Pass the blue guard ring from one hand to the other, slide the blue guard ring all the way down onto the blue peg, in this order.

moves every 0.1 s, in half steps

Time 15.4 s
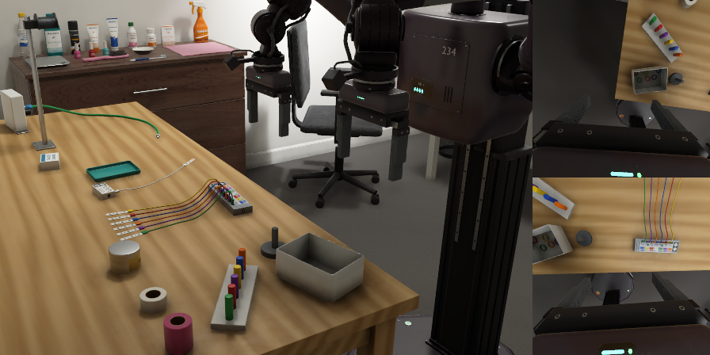C522 R501600565500600500445500583110e518518638 L540587472500600500445500584110e613513496

R502498502 L502500502500500500460
L494518511497498505460
L476544526490494512460
L463566538485492519500
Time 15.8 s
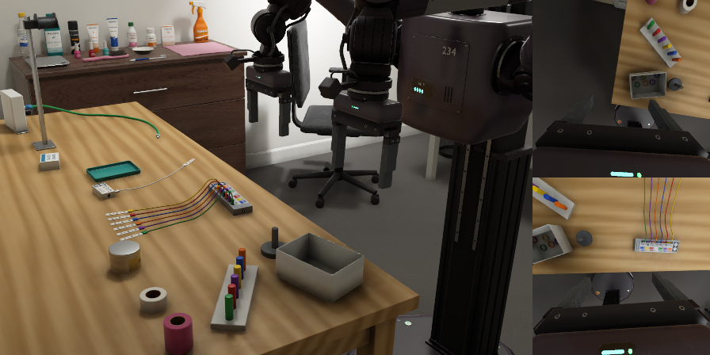C522 R501600565500600500445500583110e518518638 L537594476494600495442501582093e615515493

L456576545481492523460
L453580550481490523460e487548468
L453580550481490523460e471560470
L453580548481490523460e461556482
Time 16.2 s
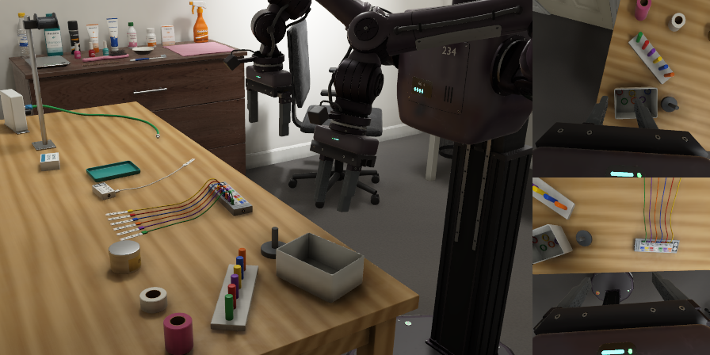C522 R501600565500600500445500583110e518518638 L527610485480596481437502578047e613525486

L455580548482490525465e452562489
L457578547481492523500e446570492
L460572545483492521500e441572501
L464566540485492519500e449594498
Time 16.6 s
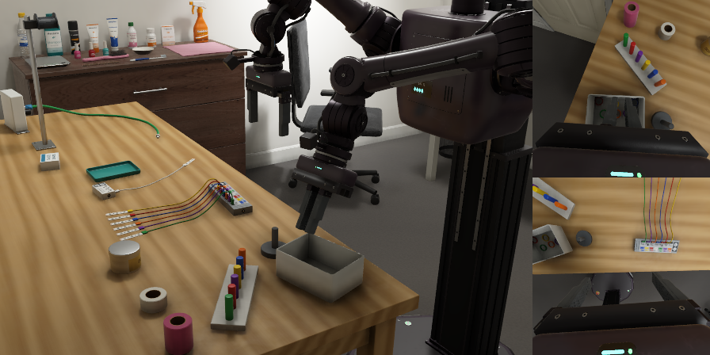C522 R501600565500600500445500583110e518518638 L516629496465587465431501572012e601539485

L469558533486494516500e455618497
L477546524488496514500e471606498
L492522511493498507500e486556502
L501504504
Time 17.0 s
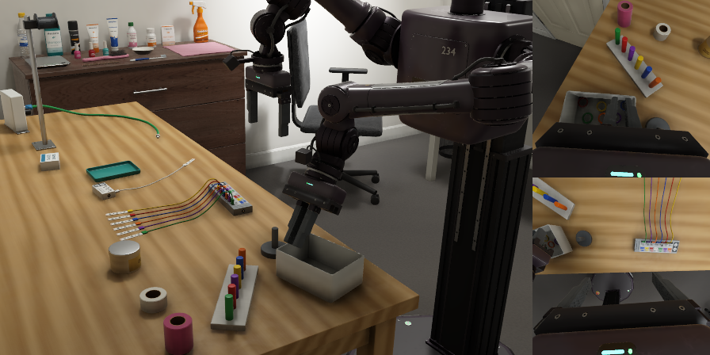C522 R500600565500600500445500583110e518518638 L512637500460582459428500570012e595559485

L502496502
hold
hold
hold
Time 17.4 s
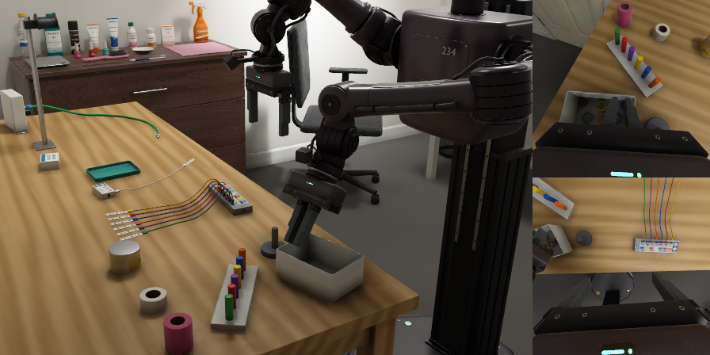C522 R500600565500600500445500583110e518518638 L512637500460582459429500570012e595559485

hold
L504498501
hold
hold
L500532500
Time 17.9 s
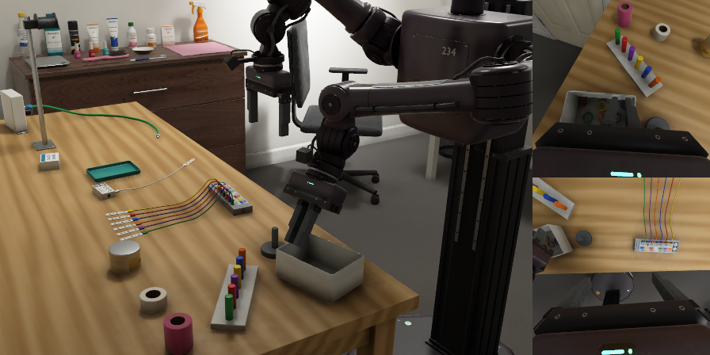C522 R501600565500600500445500583110e518518638 L512637500460582459429500570012e595559485

L496564499
L496566499
L498550498
L500532502
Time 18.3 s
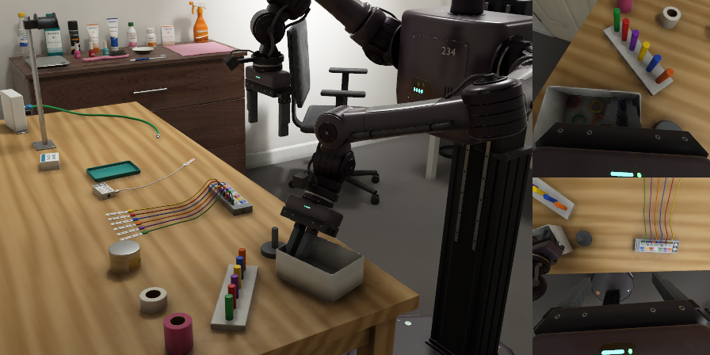C522 R500600565500600500445500583110e518518638 L511650500460582459428501570012e594566486

L500518502
L502510502e504522497
Le506522497
R502500500
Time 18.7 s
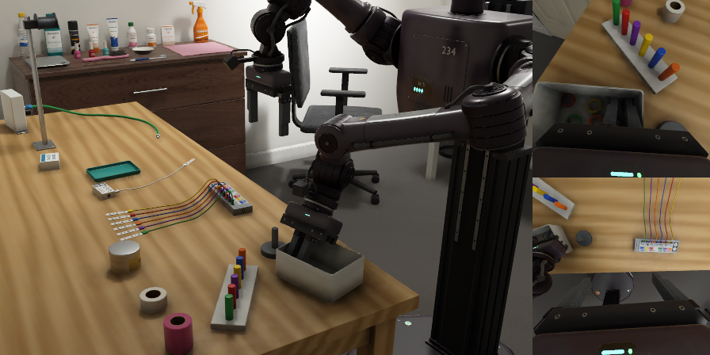C522 R501600565500600500445500583110e518518638 L511653500460582459429500570012e594570485

L502498500
L502498500500500500488
hold
hold
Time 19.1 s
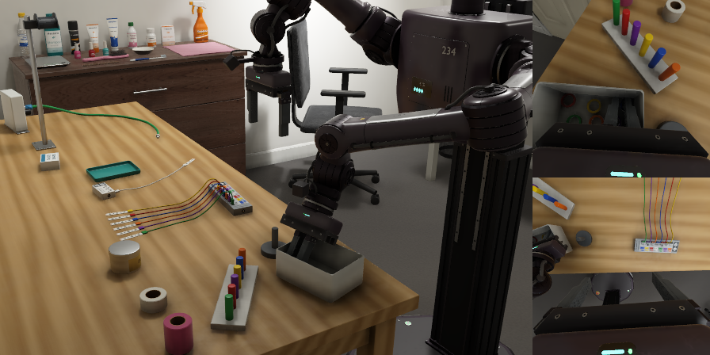C522 R500600565500600500445500583110e518518638 L511653500460582459429500570004e594570485

hold
hold
hold
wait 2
R493500483486496500460 L508486499509498503500
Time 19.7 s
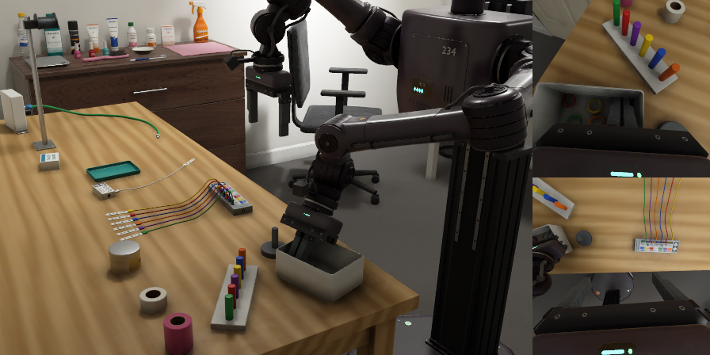C522 R500600565500600499444501583110e518518638 L511653500460582459428500570003e594570485

R486500464472492502460 L516470498517496505500
R484498460466490501460 L514464498526496508500
R484498460466490501500 L512466498532496509500
R484500460466492501460 L508466497534494509500
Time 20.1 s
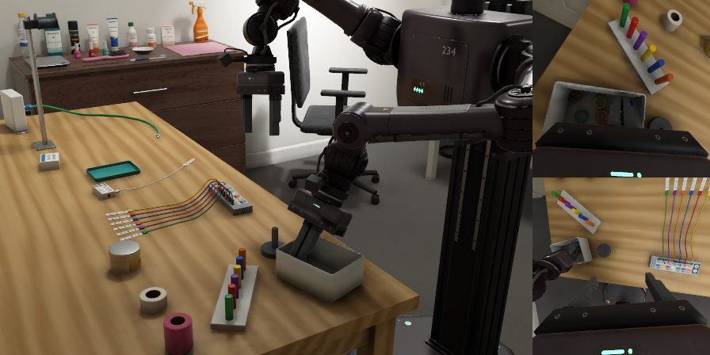C522 R496600555500596474438521576079e515524646 L514645499456586475426481565003e605569479

R485498458466492501460 L504464497534494509500
R484498460466490501463 L500466498534496511500
R486500460466490501500 L496466499536496511500e542498483
R487500457466492501500e489532522 L494466499536494511500
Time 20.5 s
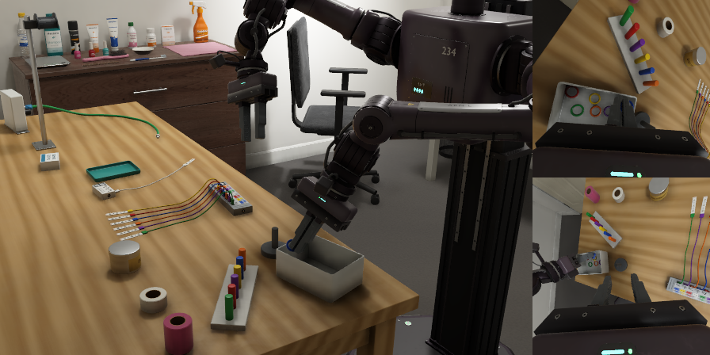C522 R492600546502586450433539564035e511532653 L513637498450587497426459554003e616568474

R486498460466492503500 L490464500534494511500
R488498459466490503500 L488468500534494509500
R488500459466490501500 L488468500536494509500
R488500459466492501500 L486470500536494511500
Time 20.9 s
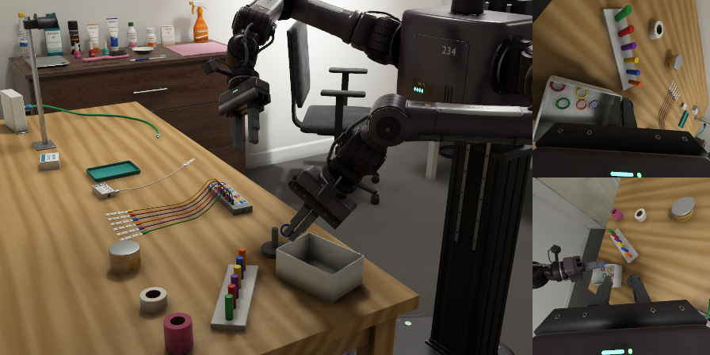C522 R489601536505571430428552547035e509540658 L510630498444581517428441537003e622570472

R489500457466492501500 L484470502534496511500
R491500457466490501500 L482470501534496511500
R492500459466490501500 L480468501534494511500
R492502459466492501500 L480470503536494509500
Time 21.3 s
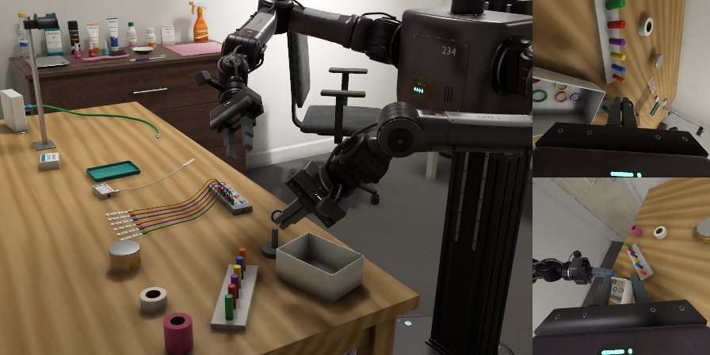C522 R486601526510551414425561527035e507549658 L505624498437569535432429516003e625573472

R494502459466490501500 L478472503536494509500e495534507
R497502458466490501500 L476472502534494511500e489546510
R499500458466492501500 L478472501534494511500e490548512
R500500460466492501500e490548459 L478470503534494511500e486550516
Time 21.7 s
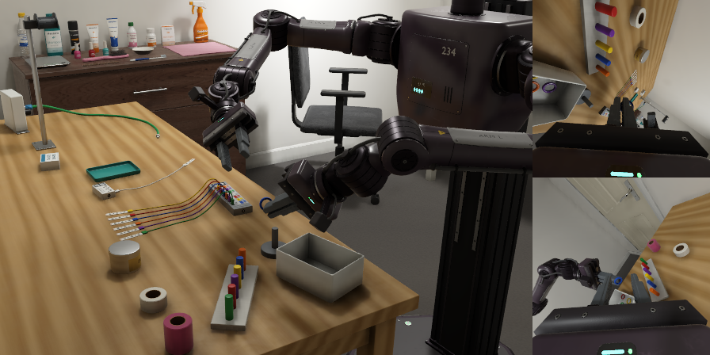C522 R485602517516527405423564505035e504559653 L500618499430553549437423493003e624582473

R502502459466490501500e493552453 L476472504534494511500e481552519
R506504459466492501500e494560446 L474472504534494511500e475550524
R510504458466492501500 L474474502534494511500e472550527
R514504459466492501500 L474472502536494511500e470546529
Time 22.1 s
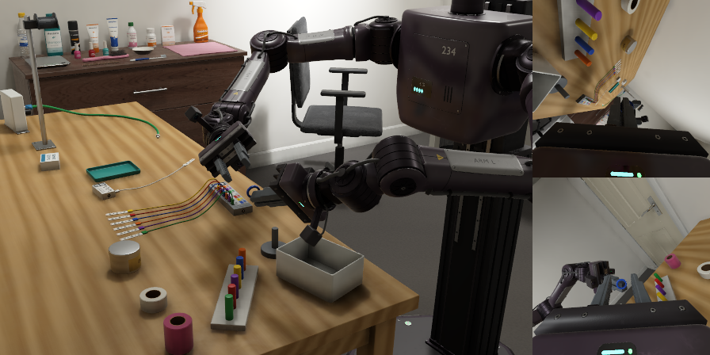C522 R485602508522505403423562486035e503571642 L494612499425535556443423472003e621593478

R515506465468492501500 L476474504532496509500e466542532
R511502480480496501500 L486484504519496505500
hold
L503494504500500502500
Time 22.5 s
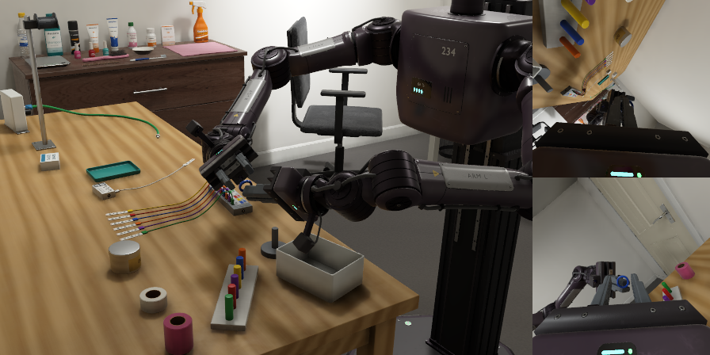C522 R487603503526491404423559474035e504580635 L491609499422523559447426459003e617599482

hold
hold
hold
hold
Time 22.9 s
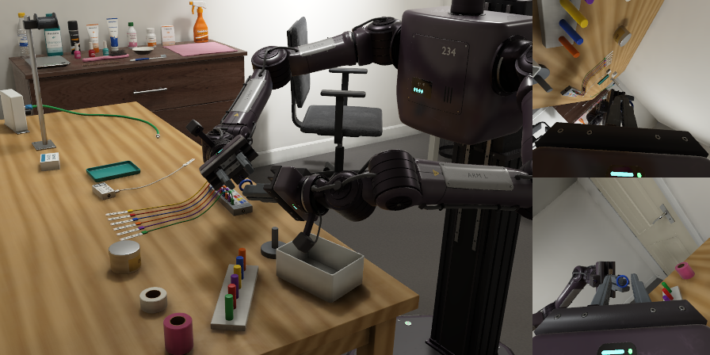C522 R487603503526491404423559474035e504580635 L491609499422522559447426459003e617599482

L503498504
R505496503
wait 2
L502498502
hold
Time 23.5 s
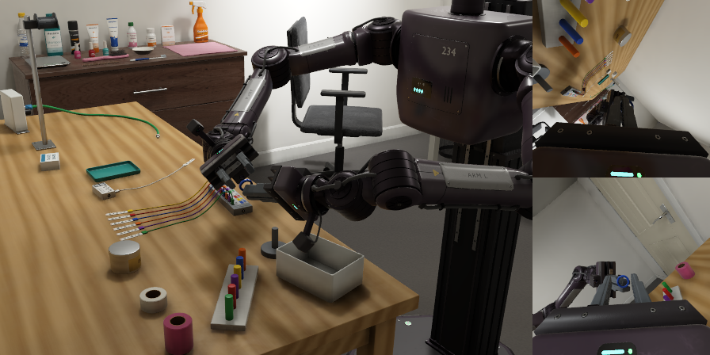C522 R487603503526491404423559474035e504580636 L491609499422522559447426459003e617599482

R505498493507504503500
R509502480516510510500
R511504480518512511500
R508504487
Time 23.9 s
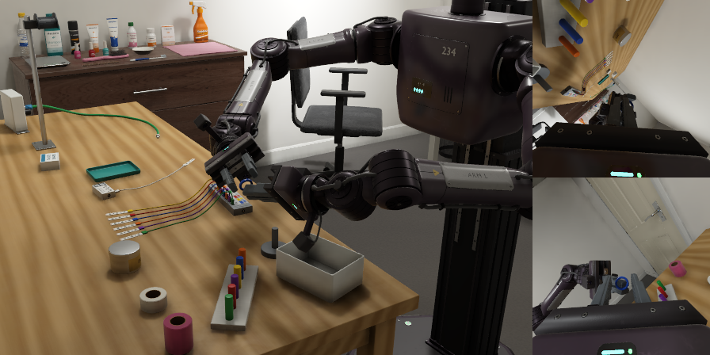C522 R489604499520502402419556485035e503575635 L491609499422522559447426459003e617599482

R503502495
R502502500
hold
R502498502500500500480
hold
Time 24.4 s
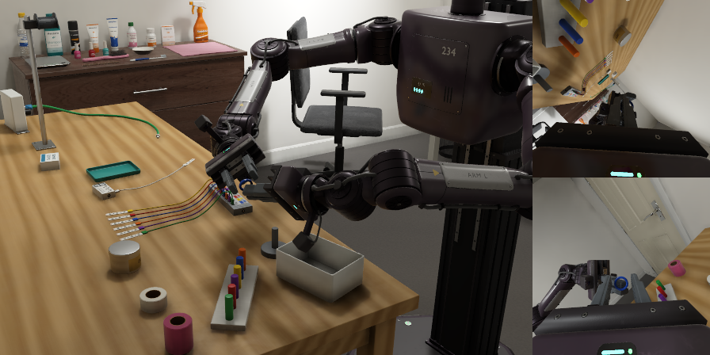C522 R489604499519502402419556485035e503575635 L491609499422522559447426459003e617599482

hold
hold
hold
hold
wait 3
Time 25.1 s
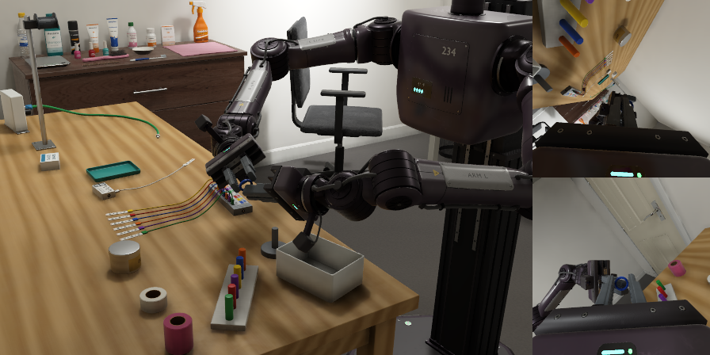C522 R489604499519502402419556485025e503575635 L491609499422522559447426459003e617599482

hold
hold
hold
L503498504500500500510
L503498504500500500507
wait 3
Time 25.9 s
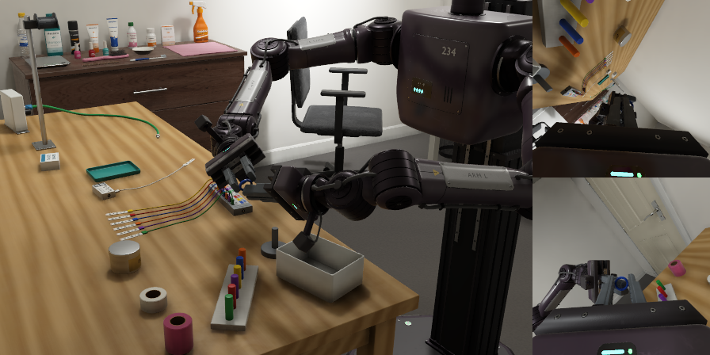C522 R489604499519502402419556485025e503575635 L491609499422523559447426459010e617599482

R502498502 L502498502
R499498508507500503500 L507500491
R493498519518498509500 L514506474e492498501
R490502524526498512500 L520512458e490500504
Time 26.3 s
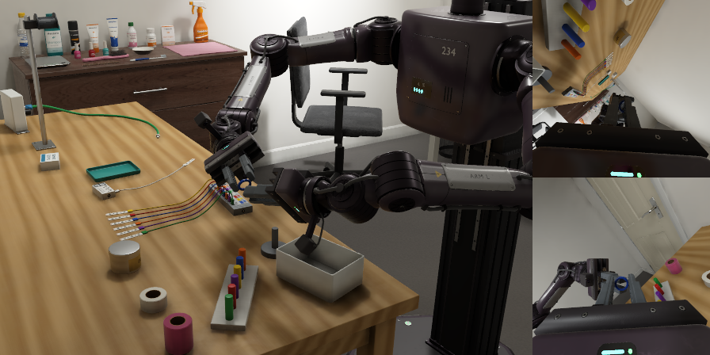C522 R488605500520509402417555488025e503571636 L492610496422523559447426459010e618599482

R490518516532500513500 L523516452e488496502
R492528503535500515500 L520512460e490492500
R497532492535498517500 L509504482
R500532490535498517500
